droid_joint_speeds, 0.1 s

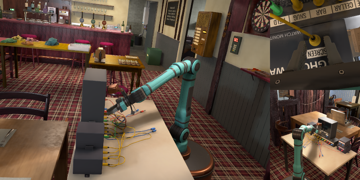R joints -24 -2 114 -59 32 75, 741 197 139, 81 -13 -58, 16 99 -1, 35. Camera 1056 1527 767, -32 -89 -32, -95 30 12

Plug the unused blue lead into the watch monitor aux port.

[0.10, -0.20, -0.01, 1.20, -0.13, -1.50, 0.68]
